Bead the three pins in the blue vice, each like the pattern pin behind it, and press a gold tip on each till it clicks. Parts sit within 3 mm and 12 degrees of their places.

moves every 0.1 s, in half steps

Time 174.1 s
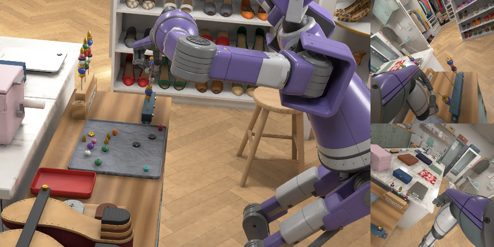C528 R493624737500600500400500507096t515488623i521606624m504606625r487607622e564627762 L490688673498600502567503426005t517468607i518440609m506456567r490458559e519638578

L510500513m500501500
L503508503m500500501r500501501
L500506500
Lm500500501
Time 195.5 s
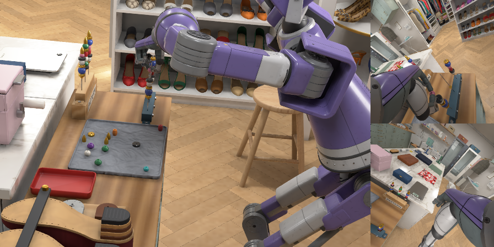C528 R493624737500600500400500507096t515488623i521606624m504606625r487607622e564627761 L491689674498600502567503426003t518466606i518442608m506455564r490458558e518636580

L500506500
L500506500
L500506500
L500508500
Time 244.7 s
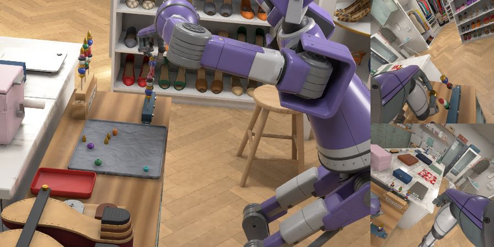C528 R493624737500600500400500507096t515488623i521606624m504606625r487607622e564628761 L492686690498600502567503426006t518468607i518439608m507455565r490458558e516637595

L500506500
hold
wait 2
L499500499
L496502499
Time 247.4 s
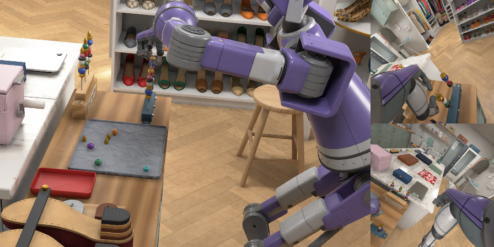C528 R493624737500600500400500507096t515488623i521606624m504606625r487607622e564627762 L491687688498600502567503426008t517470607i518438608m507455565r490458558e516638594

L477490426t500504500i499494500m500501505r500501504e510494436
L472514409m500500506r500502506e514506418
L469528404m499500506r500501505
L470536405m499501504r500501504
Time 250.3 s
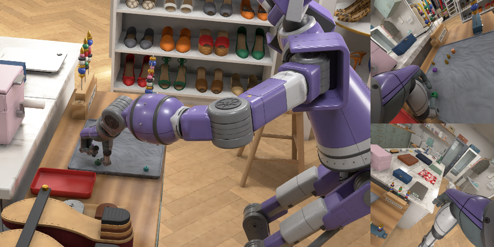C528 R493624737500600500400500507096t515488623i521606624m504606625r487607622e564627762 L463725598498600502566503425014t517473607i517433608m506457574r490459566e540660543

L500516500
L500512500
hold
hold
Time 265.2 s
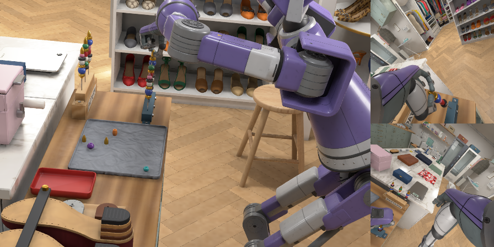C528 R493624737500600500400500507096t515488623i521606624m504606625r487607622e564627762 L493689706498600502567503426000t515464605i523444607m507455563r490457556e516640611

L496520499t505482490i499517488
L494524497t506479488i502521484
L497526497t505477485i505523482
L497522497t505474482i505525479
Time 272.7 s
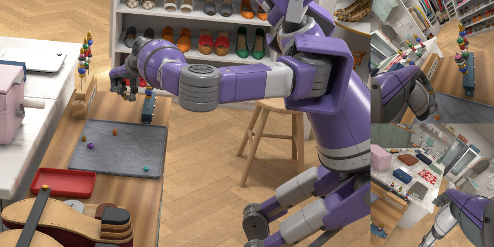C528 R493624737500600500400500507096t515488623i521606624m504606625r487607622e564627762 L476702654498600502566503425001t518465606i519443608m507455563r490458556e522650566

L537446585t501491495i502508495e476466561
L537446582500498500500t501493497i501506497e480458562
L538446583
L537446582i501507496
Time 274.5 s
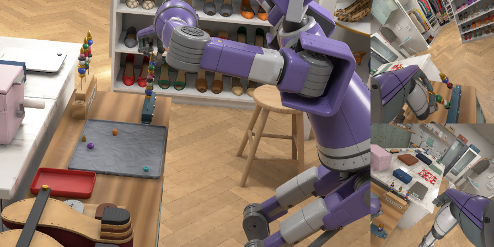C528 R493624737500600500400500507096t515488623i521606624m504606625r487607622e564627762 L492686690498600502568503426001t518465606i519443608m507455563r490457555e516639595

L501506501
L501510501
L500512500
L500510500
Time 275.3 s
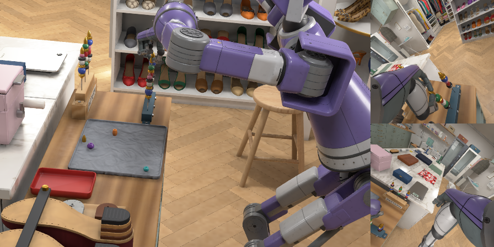C528 R493624737500600500400500507096t515488623i521606624m504606625r487607622e564627762 L492688690498600502568503426001t518465606i519443608m507455563r490457555e515640595

Lt501491496
hold
hold
L501506499t500493497i500507496
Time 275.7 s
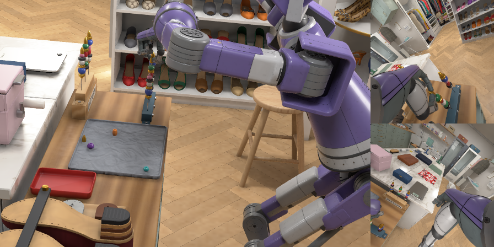C528 R493624737500600500400500507096t515488623i521606624m504606625r487607622e564627762 L492688690498600502568503426001t518465606i519443608m507455563r490457555e515640595

L501512499t501490495i501510494
L501516499t501487493i502513492
L501520499t502483491i503516490
L501524499t503481489i504518488
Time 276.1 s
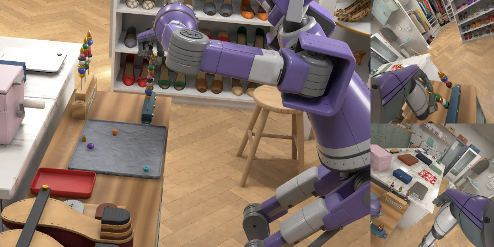C528 R493624736500600500400500507096t515488623i521606624m504606625r487607622e564627762 L492689690498600503568504426001t517465606i520443607m507455563r490457555e515641595

L503528500t503479487i503520486
L503532500t504476484i505522483
L501536499t504474482i505524481
hold
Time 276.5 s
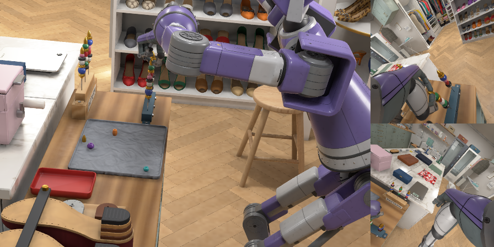C528 R493624736500600500400500507096t515488623i521606624m504606625r487607622e564627762 L492690690498600503568504426001t518465605i519443607m507455563r490457555e515642595

L501524499i506524483
L500516500
L500506500
L501500499
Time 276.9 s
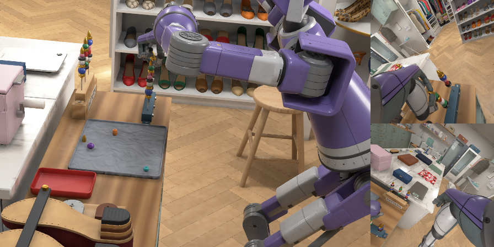C528 R493624737500600500400500507096t515488623i521606624m504606625r487607622e564627762 L492690690498600503568503426001t518465606i519443607m507455563r490457555e515642595

L501494499i506524481
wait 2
Lt503480486i505520485
L500498500t501493496i502508496
Lt500501500i500499500
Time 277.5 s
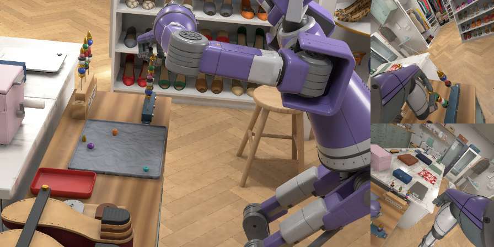C528 R493624737500600500400500507096t515488623i521606624m504606625r487607622e564627762 L492690690499600502568502426000t518464607i519443608m507455563r490457555e515642595

Lt500502500
L500494500i499498500
L499490499t500503500i500498500
L496478493t500504500i499495500m500500502r500501502
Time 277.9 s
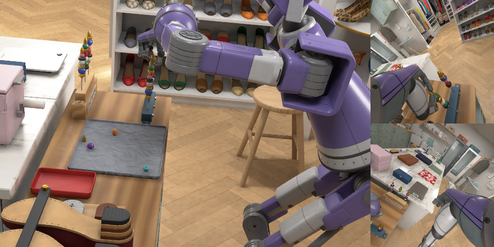C528 R493624737500600500400500507096t515488623i521606624m504606625r487607622e564627762 L492689690498600502568503426003t518466606i518441608m507455563r490457555e515641595

L489470483500502500500m500501506r500501505
L470488459500510500500m500502507r500503506e504496462
L452514435500518500500i500500499m500501507r500502506e506516441
L443536421500524500500m500500505r500501505e507536434
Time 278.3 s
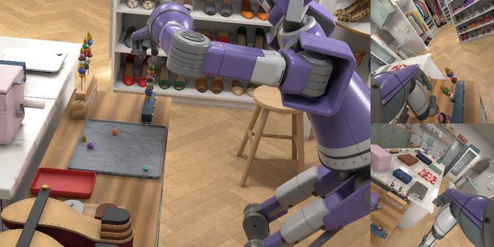C528 R493624737500600500400500507096t515488623i521606624m504606625r487607622e564627762 L486686682498600502563503422008t518469606i518437608m507457570r490460562e516641587

L443544421500528500500m500500504r500500504e510542436
L442546422500530500500e511544446
L442548419500532500500e513544453
L443546421500532500500
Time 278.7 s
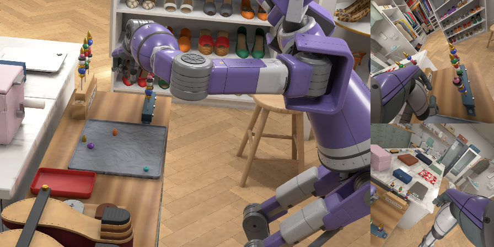C528 R493624737500600500400500507096t515488623i521606624m504606625r487607622e564627762 L474696665499600503544503410007t518470606i518437608m507457574r490460566e518650575

L443546421500532500500
L442548419500532500500
L442548422500532503500
L442548422500532503500
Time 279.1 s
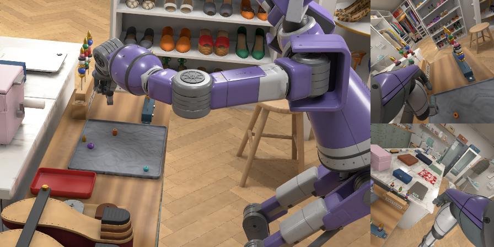C528 R493624737500600500400500507096t515488623i521606624m504606625r487607622e564627762 L462706648500600503523503403007t518470606i518437608m507457574r490460566e520660573

L443546424499530501500
L449546429499526501500
L458544441499520501500
L469542458499512501500
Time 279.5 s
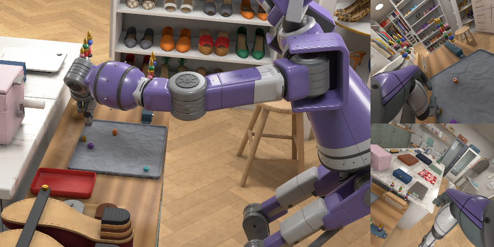C528 R493624737500600500400500507096t515488623i521606624m504606625r487607622e564627762 L451716633500600504504504400007t518470606i518437608m507457574r490460566e517664583

L482536476499506501500
L492526489
L496516496
hold
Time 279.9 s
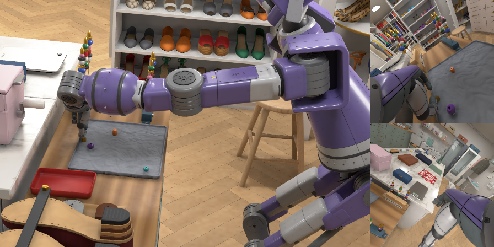C528 R493624737500600500400500507096t515488623i521606624m504606625r487607622e564627762 L449722630500600504501504400007t518470606i518437608m507457574r490460566e516666590

hold
hold
L499508499
L499518499497500500500
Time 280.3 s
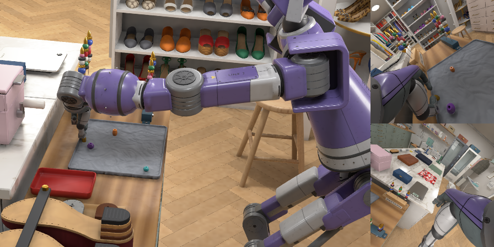C528 R493624737500600500400500507096t515488623i521606624m504606625r487607622e564627762 L449722630500600503501503400007t518470606i518437608m507457574r490460566e516666591

L500524500
L500524500
L500520500
L500512500
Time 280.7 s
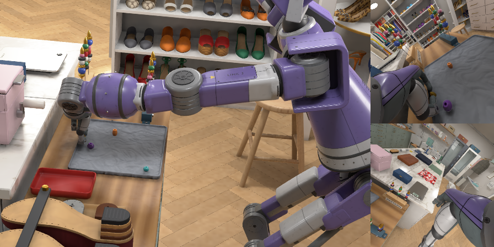C528 R493624737500600500400500507096t515488623i521606624m504606625r487607622e564627762 L449727630500600502501502400007t518470606i518437608m507457574r490460566e516667595

L500506500
hold
hold
hold
Lt500495500i501505500
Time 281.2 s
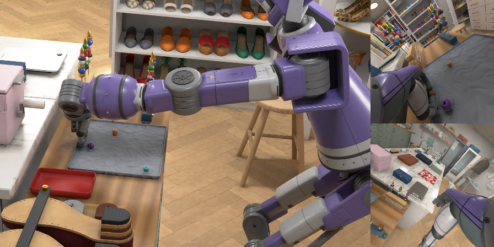C528 R493624737500600500400500507096t515488623i521606624m504606625r487607622e564627762 L449728630500600502501502400007t518469606i518437608m507457574r490460566e516667595

hold
Li501505500
Lt500498500i500505500
Lt500500499i500502499
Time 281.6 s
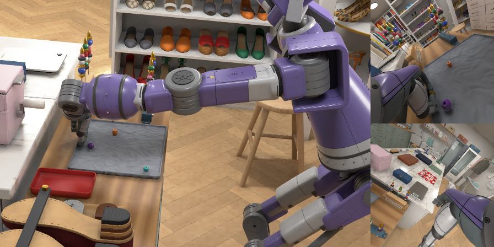C528 R493624737500600500400500507096t515488623i521606624m504606625r487607622e564627762 L449728630500600502501502400001t518466607i518443608m507457574r490460566e516667595

Lt501494495i501507495m500500498r500500498
Lt502488492i503511492m500500497r500500497
Lt502487492i503512492m500500497
L500494500t501485493i501514492m500500497r500500497
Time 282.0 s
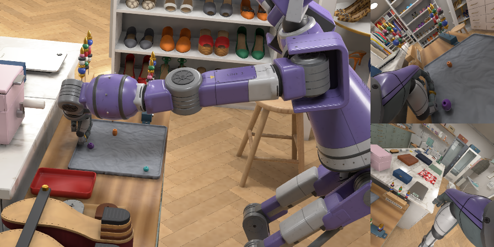C528 R493624737500600500400500507096t515488623i521606624m504606625r487607622e564627762 L449728629500600502501502400000t518465605i520443607m507457571r490460563e516667595

L500482500m500500497r500500497
L506464506499496501500m500500497
L516446516500492500500t501486492m500500497r500500497e508484421
L530440530500486500500e514480415
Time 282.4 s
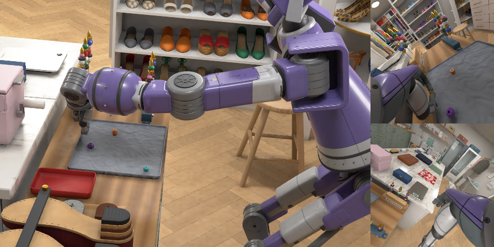C528 R493624736500600500400500507096t515488623i521606624m504606625r487607622e564627762 L451719632500600502505502400000t518465606i518443608m507457567r490460559e517666585

L544442547500480500500m500500497r500499497e516474422
L555446558500474500500
L564446566503468500500
L568446571503464500500m500499498r500499499
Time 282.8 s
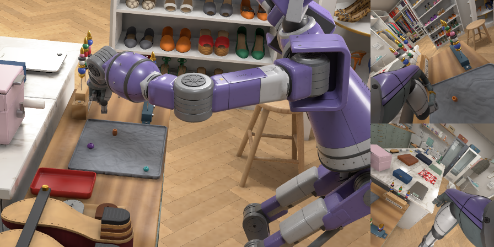C528 R493624737500600500400500507096t515488623i521606624m504606625r487607622e564627762 L462708644498600501526502403000t518465606i518443608m507457565r490459557e521660571

L572446575503462500500
L572446575501462499500
L571446574503462497500m500499499r500499499
L568446574503464497500
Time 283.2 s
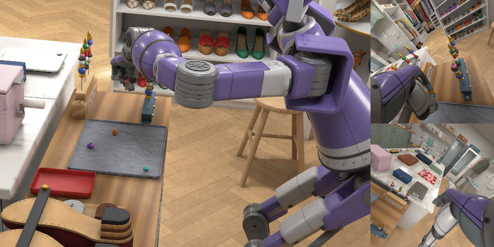C528 R493624737500600500400500507096t515488623i521606624m504606625r487607622e564627762 L477696659498600502551502414000t518465606i518443608m507455563r490457556e521650569

L565450568501468499500e487452538
L561454564500472500500e487452547
L551464554500478500500e490462541
L540478542501484499500
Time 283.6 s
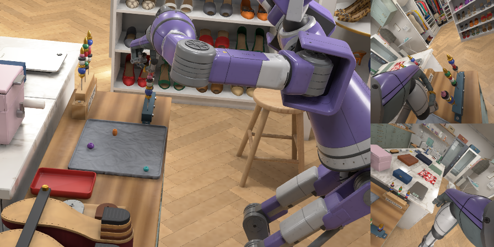C528 R493624737500600500400500507096t515488623i521606624m504606625r487607622e564627762 L489688672497600501566503425000t518465606i518443608m507455562r490457555e519641577

L525498525
L511508514
L503510503
L500508500
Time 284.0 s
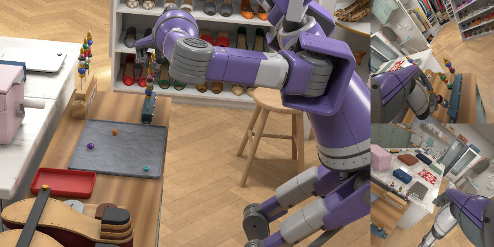C528 R493624737500600500400500507096t515488623i521606624m504606625r487607622e564627762 L491689674498600502568502426000t518465606i518443608m507455562r490457555e518641580

hold
hold
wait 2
L499502499
L500504497
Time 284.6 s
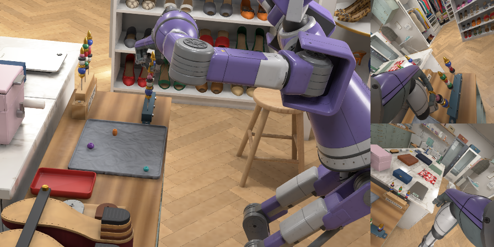C528 R493624737500600500400500507096t515488623i521606624m504606625r487607622e564627762 L491689674498600502568502426000t518465606i518443608m507455562r490457555e518641580

L500506497i503515490
L500506500
L500506500
L500506500
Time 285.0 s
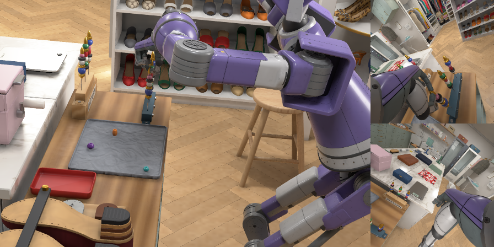C528 R493624737500600500400500507096t515488623i521606624m504606625r487607622e564627762 L491690674498600502568503426001t518465606i519443608m507455562r490457555e518642580

L500508500
L500508500
L500500500
hold
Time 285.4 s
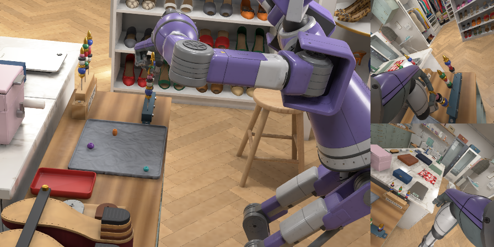C528 R493624737500600500400500507096t515488623i521606624m504606625r487607622e564627762 L491691674498600502568502426001t518465606i519443608m507455562r490457555e518642580

hold
hold
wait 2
L500504500t501483490i503517487
L500510500t503476483i505524480m500500501r500500501
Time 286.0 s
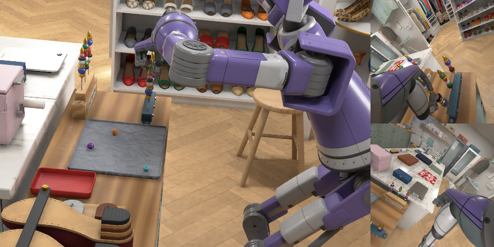C528 R493624737500600500400500507096t515488623i521606624m504606625r487607622e564627762 L491691674498600502568503426000t518465606i519443608m507455562r490457555e518642580

L500516500t502475482
L500520500t503474482i506525479
L500524500
L500526500
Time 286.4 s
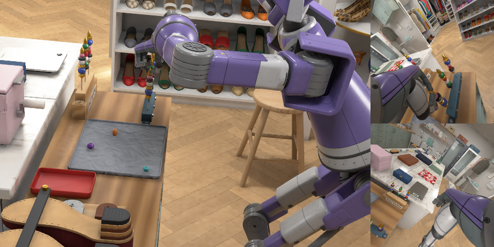C528 R493624736500600500400500507096t515488623i521606624m504606625r487607622e564627762 L491692674498600502568503426000t518464606i519443608m507455563r490457556e518643580

L500528500
L500528500t503474481i506525480m500500499r500500499
L500530500
L500526500
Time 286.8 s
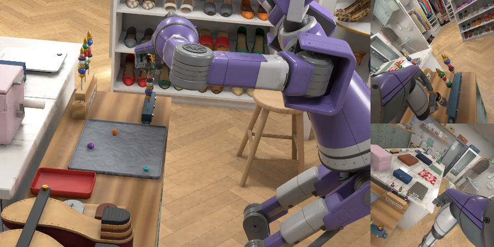C528 R493624736500600500400500507096t515488623i521606624m504606625r487607622e564627762 L491692674497600503567504426001t518465605i519443607m507455563r490457556e517644580

L500518500
L500508500
L500502500
L500496500
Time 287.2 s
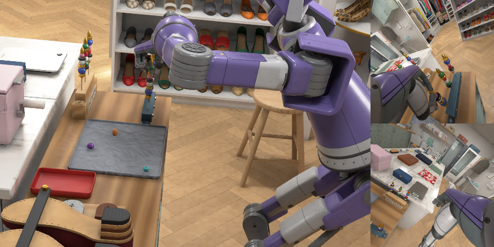C528 R493624737500600500400500507096t515488623i521606624m504606625r487607622e564627762 L491692674498600502568503426000t518464606i519443608m507455562r490457555e517644580

L500496500
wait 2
Lt501485491i503515491
L500500500t500501500i500501500
L500500500i500499500
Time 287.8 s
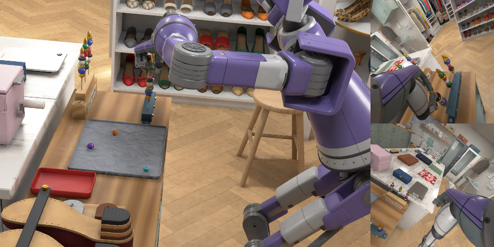C528 R493624737500600500400500507096t515488623i521606624m504606625r487607622e564627762 L491692674498600502568503426000t518464607i519443608m507455562r490457555e517644580

Lt500502500i500498500
L500496500t500502500i500497500
L500490500t500503500i500497500
L500472500t500508500i499492499m500501504r500501504
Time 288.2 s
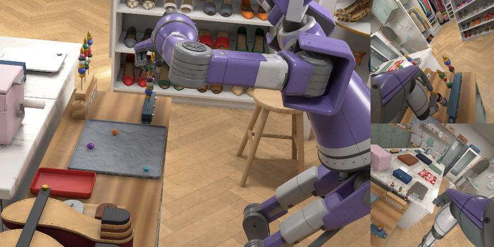C528 R493624737500600500400500507096t515488623i521606624m504606625r487607622e564627762 L491690674498600502568502426006t518468607i518439609m507455563r490457556e517643580

L501456499t499512501i498488499m500501506r500501505e503470500
L503440486t498514502i498485499m500500507r500501505
L504432470500498500500t497510501m499500506r500501505
L510442451t498505499m499500505r500501505
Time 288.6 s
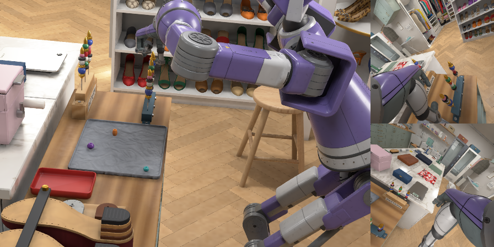C528 R493624737500600500400500507096t515488623i521606624m504606625r487607622e564627762 L492678670498600502568503427028t516483608i516424607m506456571r490459563e519637577

L513458434m500501504r500501504
L514472424
L514478421m500500501e535494431
L514480424r500500501e540492432
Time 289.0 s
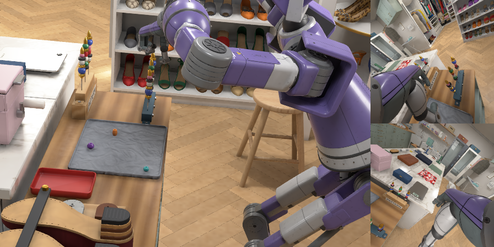C528 R493624737500600500400500507096t515488623i521606624m504606625r487607622e564627762 L495672654498600502568503427028t516483607i516423607m506457574r490460565e525635563

L513484431
L508488446
L506492466
L504496484
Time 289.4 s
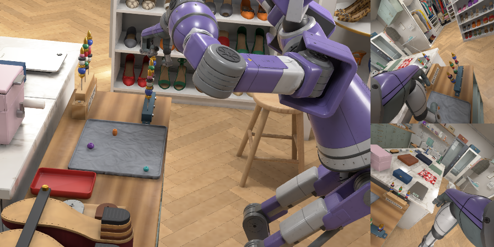C528 R493624737500600500400500507096t515488623i521606624m504606625r487607622e564627762 L497669644498600502568503427029t516483607i516423607m506456574r490460566e532635553

hold
hold
hold
hold
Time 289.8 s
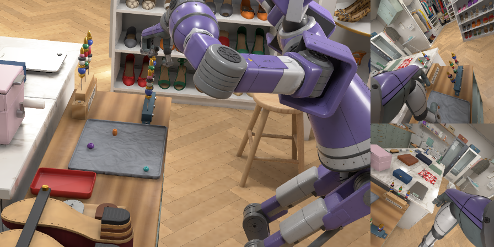C528 R493624737500600500400500507096t515488623i521606624m504606625r487607622e564627762 L497669644498600502568503427029t516483607i516423607m506456574r490460566e532635553

hold
hold
hold
hold
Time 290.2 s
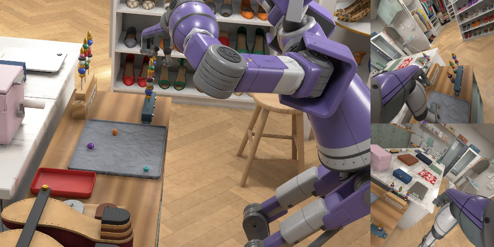C528 R493624737500600500400500507096t515488623i521606624m504606625r487607622e564627762 L497669644498600502568503427029t516483607i516423607m506456574r490460566e532635553

done
